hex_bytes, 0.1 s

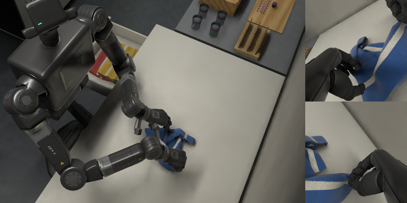R 166 1416 519, 7 100 0, 100 -7 -1, 0, tips 17 36 125, 21 50 125, 7 50 126, -12 47 121, -27 49 109. L 98 1433 683, 11 99 0, -99 11 -4, 31, tips 15 -24 124, 21 -70 126, 3 -70 126, -13 -71 121, -27 -72 109. Base. Camera 2287, 4 87 50, 100 -4 0

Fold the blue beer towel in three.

800800800800800800FFF8008008008008008008008008008008008008008008008027E582C800800800AB2800800800800800800800800800800800800800800800800800800
